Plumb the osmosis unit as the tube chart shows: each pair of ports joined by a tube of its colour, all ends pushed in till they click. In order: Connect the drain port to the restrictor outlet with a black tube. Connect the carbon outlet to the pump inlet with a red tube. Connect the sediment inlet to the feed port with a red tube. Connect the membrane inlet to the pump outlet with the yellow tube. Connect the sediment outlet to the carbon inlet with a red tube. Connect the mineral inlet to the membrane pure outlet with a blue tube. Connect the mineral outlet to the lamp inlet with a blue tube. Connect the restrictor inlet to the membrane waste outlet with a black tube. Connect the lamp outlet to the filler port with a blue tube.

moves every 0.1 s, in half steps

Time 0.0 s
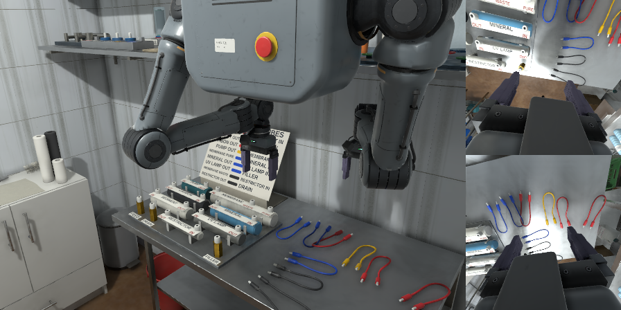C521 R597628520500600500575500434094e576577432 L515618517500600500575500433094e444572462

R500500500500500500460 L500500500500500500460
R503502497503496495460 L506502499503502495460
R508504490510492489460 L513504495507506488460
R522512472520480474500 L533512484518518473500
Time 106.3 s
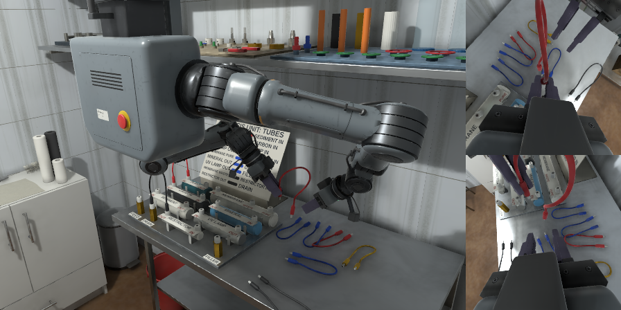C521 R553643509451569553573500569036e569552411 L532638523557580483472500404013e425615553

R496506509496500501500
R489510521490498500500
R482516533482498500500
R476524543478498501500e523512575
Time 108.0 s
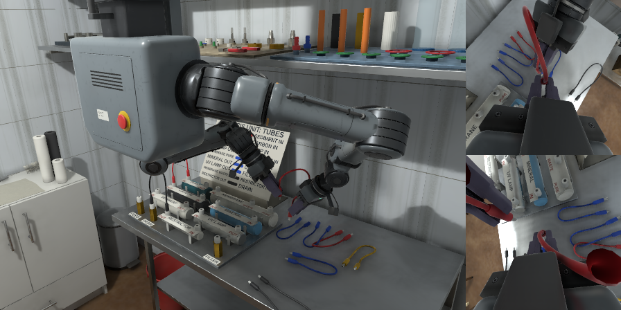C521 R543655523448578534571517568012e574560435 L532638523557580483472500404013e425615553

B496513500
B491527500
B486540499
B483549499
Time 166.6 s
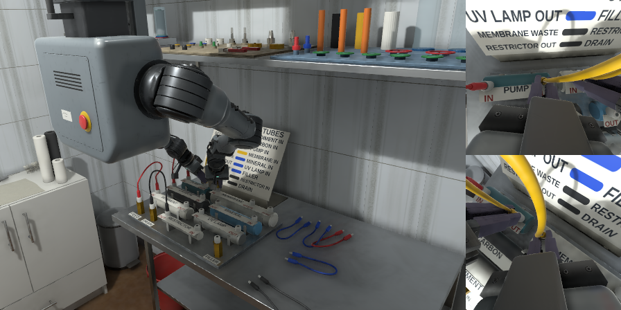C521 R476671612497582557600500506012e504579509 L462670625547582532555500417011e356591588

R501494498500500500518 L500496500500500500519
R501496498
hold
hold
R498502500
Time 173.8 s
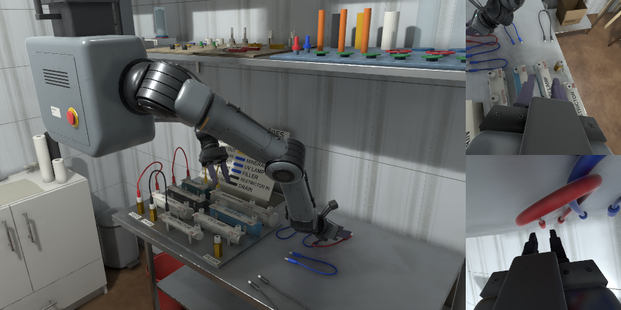C521 R595687538577548542452500588027e528586467 L484640553529569434408500460036e391586602

R531532519
R517522510500504500473
R509512504500502500500
R503506503
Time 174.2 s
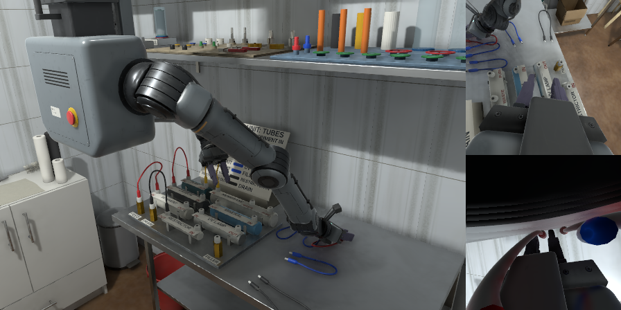C521 R598691540578548541453500589015e520594475 L484640553529569434408500460036e391586602

R502502500
R500502500
hold
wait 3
R500498498
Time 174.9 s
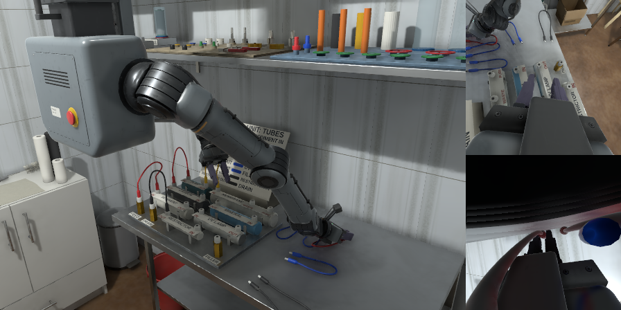C521 R599691540578548541453500588012e519594475 L484640553529569434408500460036e391586602

R497490495
R489470488
R485452479499502502500
R473446466499504513500
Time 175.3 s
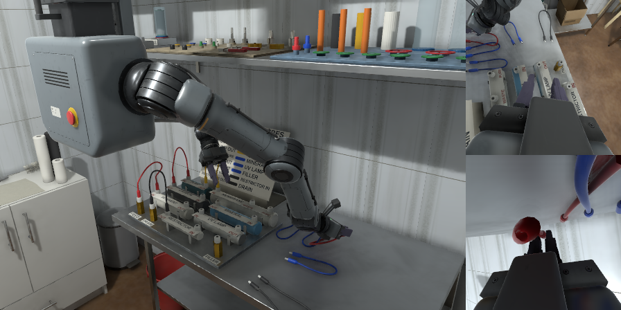C521 R596684537577550539455500589012e528586468 L484640553529569434408500460036e391586602

R459444459498508523500
R446444448494512532500 L498500500
R433444438493518545500e534426405
R422444433491524556500e522434414
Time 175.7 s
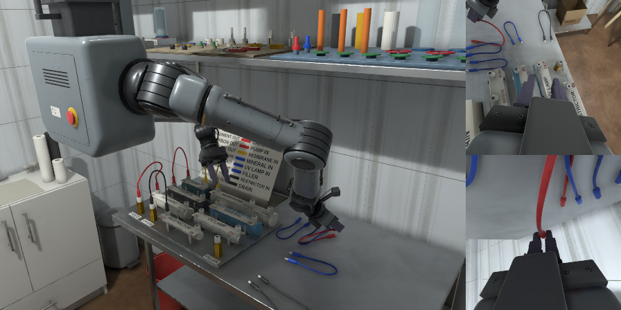C521 R582672524564572529466493594012e538570448 L484640553529569434408500460036e391586602

R418446434488528559500e511450437
R414450435486530559500e508460465
R387446444487534565500e508462484
R355438456491540572500e508468490
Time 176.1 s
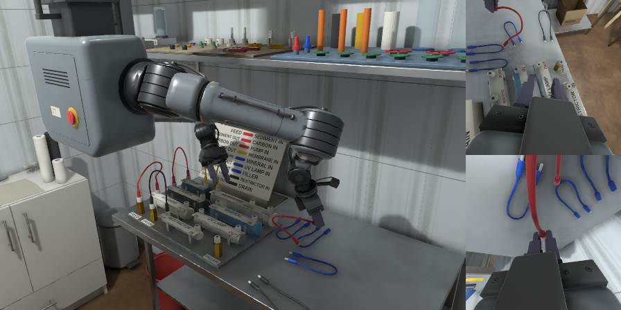C521 R560659512529595512492490599012e540560437 L484640553529569434408500460036e391586602

R342442479497540571500e504480493
R345450506503534563500e501492496
R354456526508528556500e500498498
R361462537511526551500
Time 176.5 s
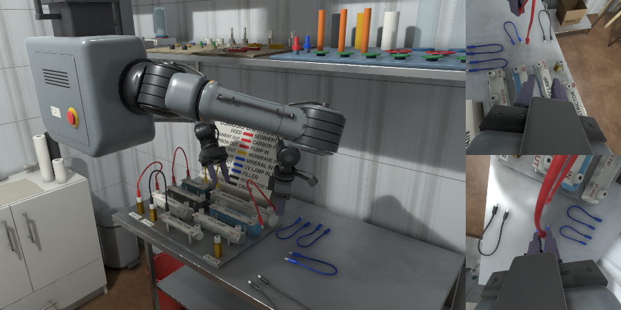C521 R527649514488598513521489597012e541557435 L484640553529569434408500460036e391586602

R362464540511524551500
R362464540508522549500
R371464538506520548500
R385466535505518544500
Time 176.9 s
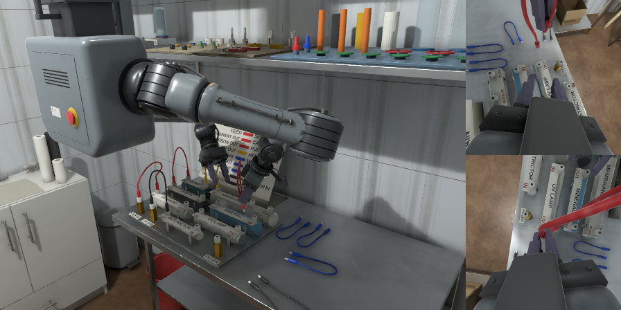C521 R499641522458588523539495592012e540561436 L484640553529569434408500460036e391586602

R416474525502514533500
R452486514500508518500
R481494507500504508500
R494498501
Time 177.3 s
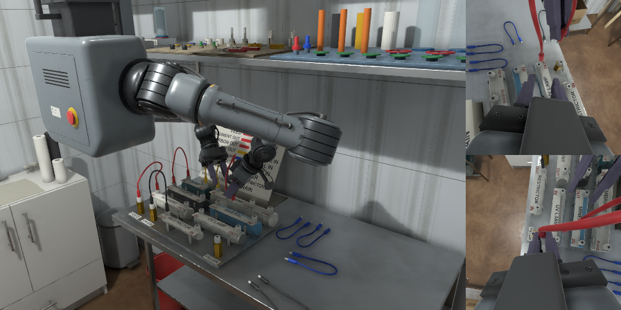C521 R490638525449582526545500589012e539563437 L484640553529569434408500460036e391586602

R498500500500500502500
hold
hold
hold
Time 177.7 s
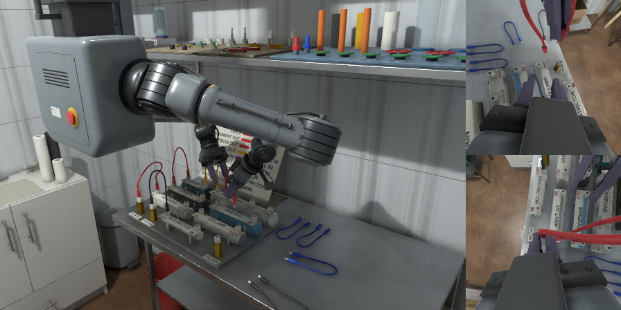C521 R490638525449582526545500590012e539563436 L484640553529569434408500460036e391586602

hold
hold
hold
hold
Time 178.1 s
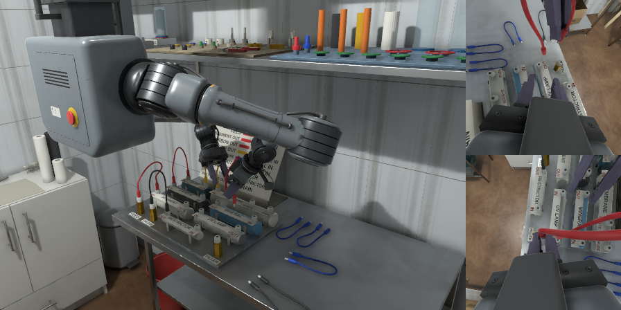C521 R490638525449582526545500590012e539563436 L484640553529569434408500460036e391586602

hold
hold
hold
hold
hold
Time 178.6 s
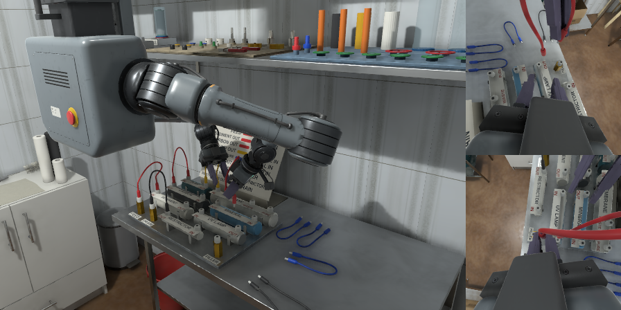C521 R490638525449582526545500590012e539563436 L484640553529569434408500460036e391586602

hold
L503502495500498502500
L506504490499496504500
L514506474496492509500
L525510459493488514500
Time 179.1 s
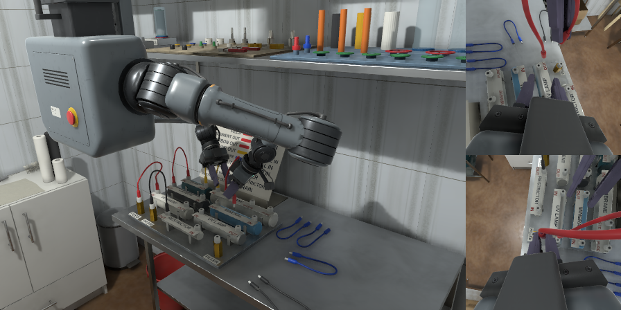C521 R490638525449582526545500590012e539563436 L485641550529569434410496457036e393587600

L532516447492484518500
L533520442492482518500
L529522450495486514500
L521522460496490509500
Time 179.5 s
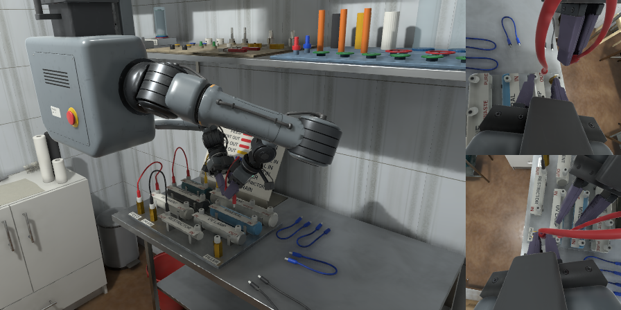C521 R490638525449582526545500590012e539563436 L492645539528569433417483447036e401591593

L514520472
L508518482500498502464
L504510491
L501504496500500500500
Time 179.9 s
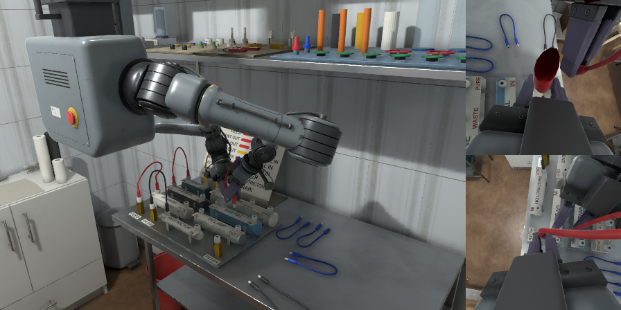C521 R490638525449582526545500590012e539563436 L494649534528570434419480445036e403593590

hold
L500500500
hold
hold
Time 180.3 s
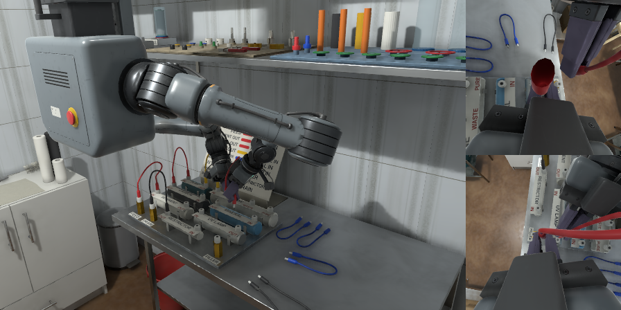C521 R490638525449582526545500590012e539563436 L494649534528569434418480446012e403593590

L500500500
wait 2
R494502508500502500500 L496502507500498500500
R486506518500506500500 L489504521502496501500
R465518544502512500500e500518533 L473508550507490502500
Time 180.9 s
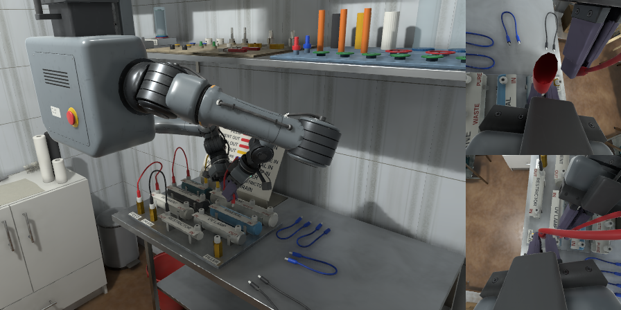C521 R487639528450582528548500588012e539565438 L493649537529571435420481443011e401593591

R447526569504518501500 L459512576511484503500
R431532587505524503500 L446516598515478502500
R424538593503526503500 L442518607517476502500
R420538594505526503500 L441518610515476502500
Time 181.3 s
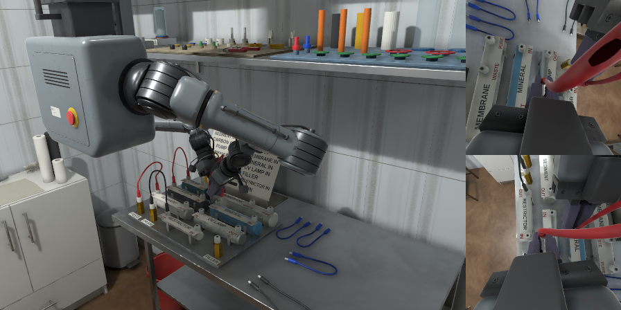C521 R472647547454580538562499578012e536575452 L481653559537578449431486429011e385592598

R423538595505528505500 L443516609515476501500
R425538595505528505500 L441518610515474501500
R423538595505526505500e446558573 L440518608515474501500
R426538591505526505500e443554568 L444518605515476501500
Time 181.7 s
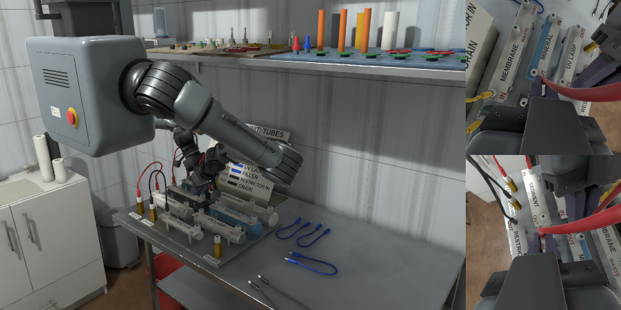C521 R455655568459577550576499564012e526589468 L468657583545583466446495416011e366589603

R434538582505524505500e440550556 L449520595512478499500
R453538559505516505500 L463524569510484498500
R474534535505510503500 L479528540506490499500
R493530512 L494526516
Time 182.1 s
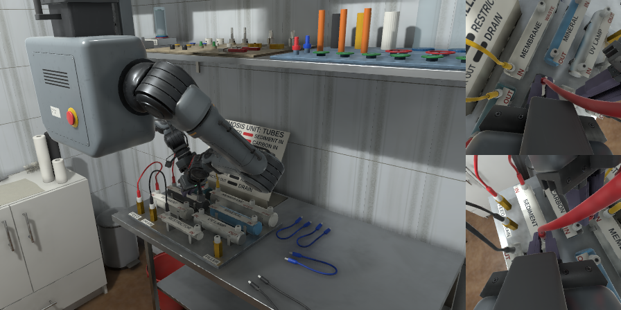C521 R446663579463574556583500555012e515598478 L461662596549584476455500411011e356587603

R500524502 L499522504
R500514500 L500514500
R500508500 L500508500
hold
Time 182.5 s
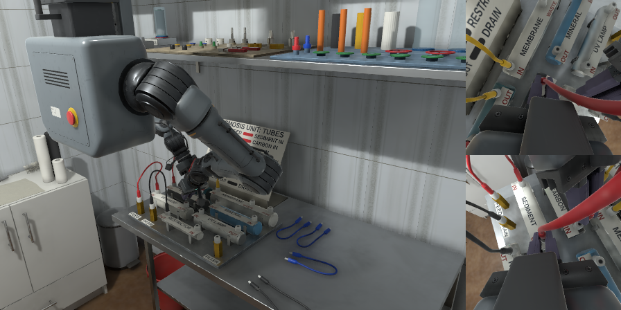C521 R446666579463574557583499555012e513599477 L461665596549584476455500411011e356588603

hold
hold
L500498500500498498500
R501502498500502502500 L500500500499498496500
R501508498502502501500 L500508498497500497500
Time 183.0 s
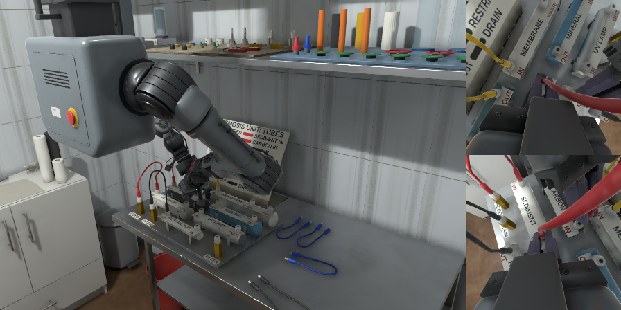C521 R446666579463573557584500555012e513599477 L461665596550583476456500410011e355588602

R501516498502500501500 L500516498497500497500
R500526498 L500526498499500496500
R499534496 L498534499
R500540492498500499500 L495534497500500502500
